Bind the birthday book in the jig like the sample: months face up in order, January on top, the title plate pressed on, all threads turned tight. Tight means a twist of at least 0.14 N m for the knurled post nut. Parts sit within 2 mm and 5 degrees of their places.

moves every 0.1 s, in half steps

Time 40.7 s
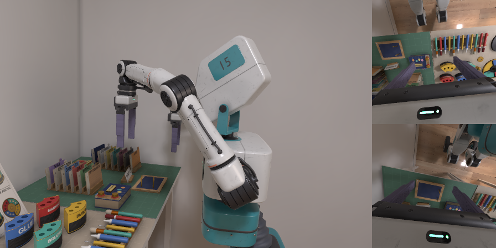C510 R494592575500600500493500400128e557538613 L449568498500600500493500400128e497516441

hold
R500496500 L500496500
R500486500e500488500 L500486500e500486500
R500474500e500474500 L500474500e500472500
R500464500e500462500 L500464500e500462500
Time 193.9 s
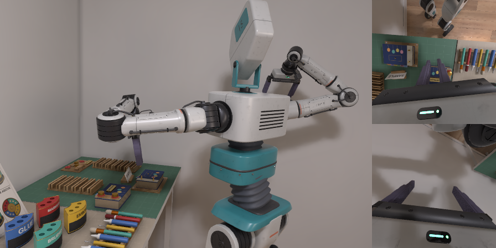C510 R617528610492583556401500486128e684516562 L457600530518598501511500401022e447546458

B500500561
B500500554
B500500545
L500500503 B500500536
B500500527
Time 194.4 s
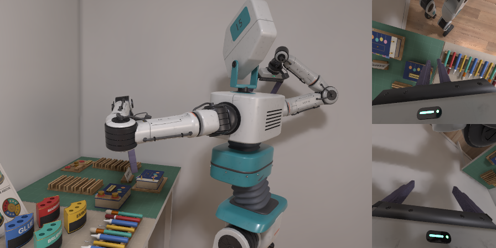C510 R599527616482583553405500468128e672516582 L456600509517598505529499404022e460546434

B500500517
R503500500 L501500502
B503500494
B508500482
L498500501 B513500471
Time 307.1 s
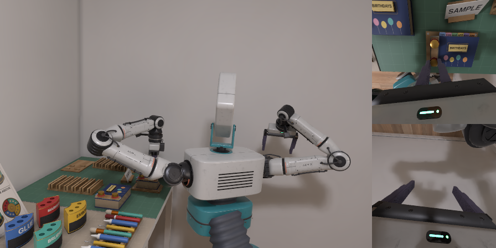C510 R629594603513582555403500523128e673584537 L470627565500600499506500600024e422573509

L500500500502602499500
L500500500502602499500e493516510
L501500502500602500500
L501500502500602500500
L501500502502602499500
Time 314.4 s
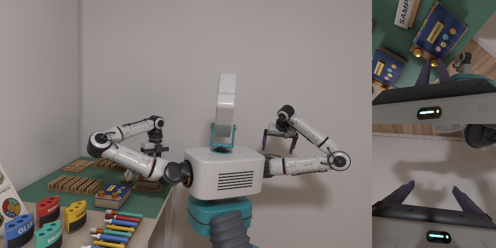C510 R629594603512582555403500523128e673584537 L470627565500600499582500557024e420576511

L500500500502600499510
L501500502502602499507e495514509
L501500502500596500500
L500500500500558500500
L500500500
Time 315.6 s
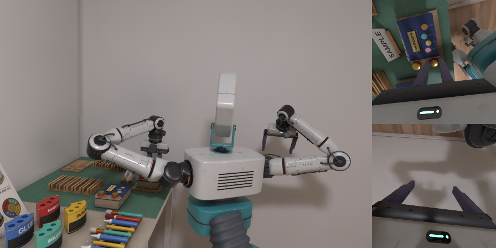C510 R629594603513582555403500523128e673584537 L470627565500600500599500490031e419578512

L500500500500398500500e504494495
L500500500500398500500
L500500500500400500500
L500500500500400500500
L500500500498398501500e505488496
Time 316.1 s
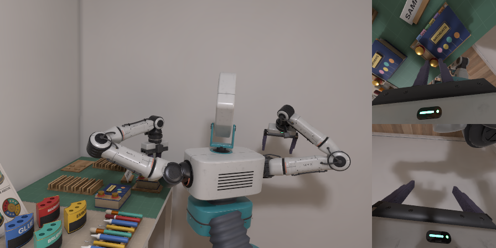C510 R629594603513582555403500523128e673584537 L470627565501600500565500576031e421575510

L500500500498398501500
L500500500500398500500
L500500500501398502500e505492494
L500500500498398501500
L500500500498400501500
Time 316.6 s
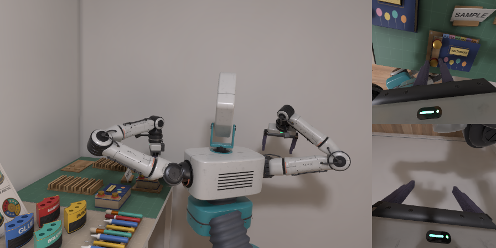C510 R629594603513582555403500523128e673584537 L470627565500600500473501596031e422573508

L500498500500400500500
L502500499500398500500e505492494
L500500500498398501500
L500500500498398501500
L500500500501398502500
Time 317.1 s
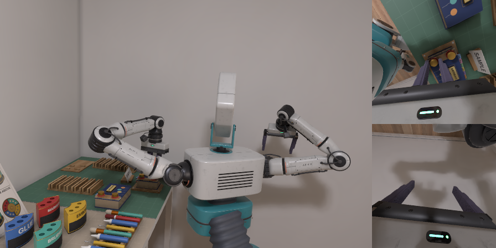C510 R629594603513583555403500523128e673584537 L470627565500600499405501532031e424568506

L500500500501400502500e508488491
L500500500500400500500
L500500500500398500500
L500500500500398500500
L500500500500400500500e514482489
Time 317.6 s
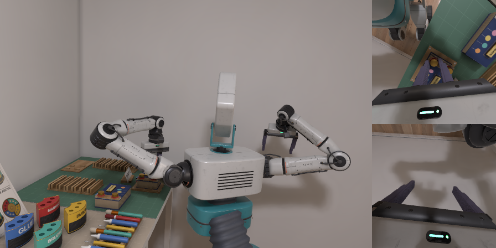C510 R629594603513582555403500523128e673584537 L470627565500600500420500440031e428564503

L500500500500400500500
L500500500500398500500
L502498499500398500500e520478487
L500498500500398500488
L500500500500398500500
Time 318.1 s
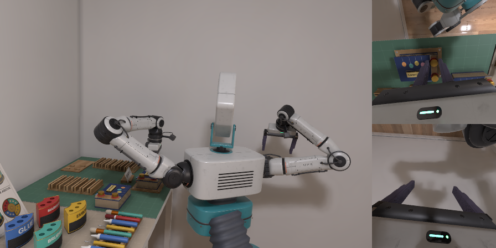C510 R629594603513582555403500523128e673584537 L470627565501600500505500400031e433558499

L500500500498406501500
L500500500500442500500
hold
L500500500500498500500
hold
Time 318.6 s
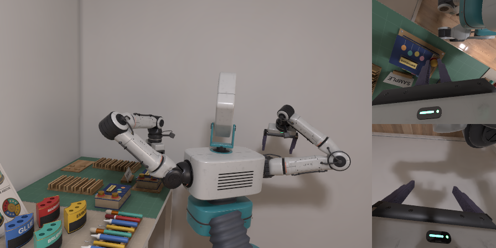C510 R629594603513582555403500523128e673584537 L470627565501600500549499413024e438553497

L500500500500500500494
Le494506502
hold
hold
L500500500500544500500
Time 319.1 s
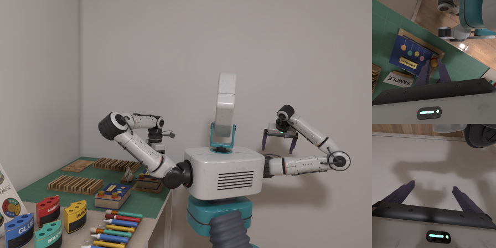C510 R629594603512582555403500523128e673584537 L470627565501600500549499413024e437554497

L500500500500588500500
L500500500502602499500
L500500500502602499500
L500500500500600500500e475528517
L500500500500600500500
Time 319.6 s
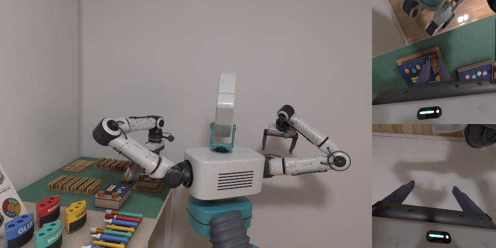C510 R629594603512582555403500523128e673584537 L470627565500600500461500408024e430561501

L500500500500602497500
L500500500500602500500
L500500500500602500500
L500500500502602499500e484524512
L501500502500602497500
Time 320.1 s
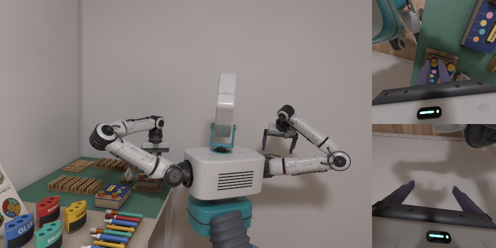C510 R629594603512582555403500523128e673584537 L470627565500600500402500481024e426567504

L501500502499602498500
L501500502500602500500
L500500500502602499500e489520509
L500500500502602499500
L500500500500602500500
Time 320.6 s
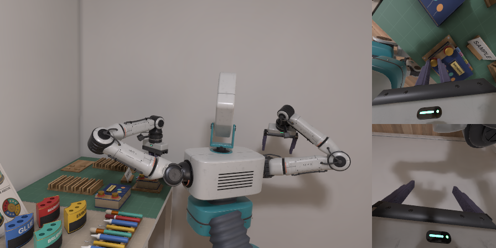C510 R629594603512582555403500523128e673584537 L470627565500600500423500564024e423571507

L500500500500602500500
L500500500499602498500e490516510
L500500500499602498500
L500500500500600500500
L500500500502600499500
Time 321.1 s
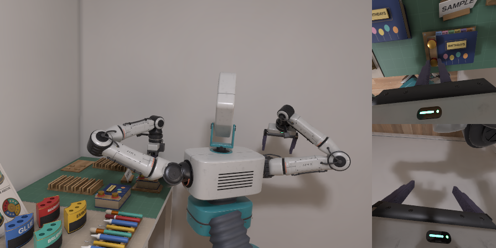C510 R629594603512582555403500523128e673584537 L470627565500600500519500598024e421574509

L500500500500602497500e493514508
L500500500500602500500
L500500500500602500500
L500500500502602499500e496514508
L500500500500602497510
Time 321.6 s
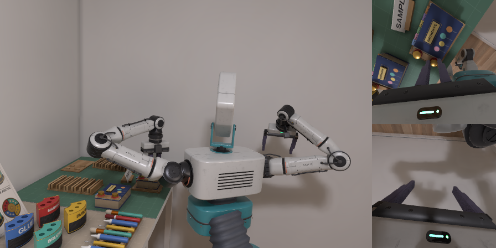C510 R629594603512582555403500523128e673584537 L470627565500600500592500540024e420577511

L500500500500602500507
L500500500500594500500
L500500500500558500500
L500500500499520498500
hold
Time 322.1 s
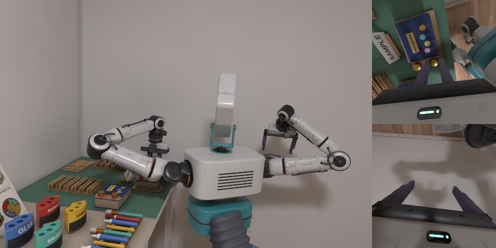C510 R629594603512582555403500523128e673584537 L470627565500600499597500475031e419578513

L500502500500500500500
hold
L500500500
hold
hold
L500500500500456500500e497504500
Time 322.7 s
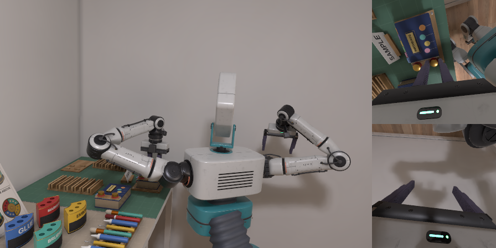C510 R629594603513582555403500523128e673584537 L470627565500600499597500475031e419578513

L500500500500414500500
L500500500500400500500
L500500500500398500500
L500500500500398500500e505492494
L500500500500398503500
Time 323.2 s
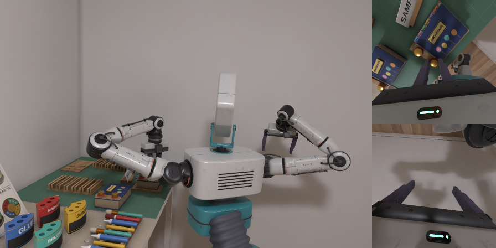C510 R629594603513582555403500523128e673584537 L470627565501600500573500569031e420576511

L500500500500398503500
L500500500500398500500e505492494
L500500500500398500500
L500500500500398500500
L500498500500398500500e505492494
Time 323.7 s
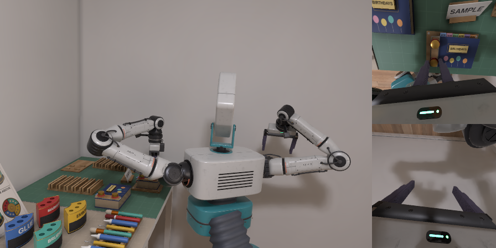C510 R629594603512582555403500523128e673584537 L470627565501600500483500599031e422573508

L500500500498398501500
L500500500498398501500
L500500500501398502500e507490492
L500500500500398500500
L500500500500398500500
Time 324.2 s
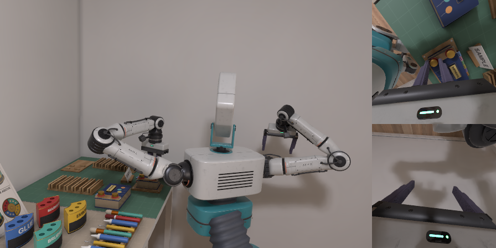C510 R629594603513582555403500523128e673584537 L470627565501600500409501541031e423570506

L500500500498398501500
L500500500498400501500e508486494
L500500500500400500500
L500500500500398500500
L500500500500398500500
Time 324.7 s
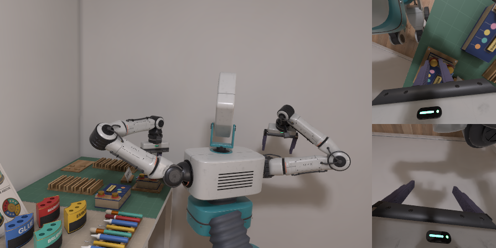C510 R629594603513582555403500523128e673584537 L470627565501600499415500448031e427565504

L500498500501398502500e514482489
L500500500498398501500
L500500500500398500500
L500500500500398500500e519478485
L502500499500398500469
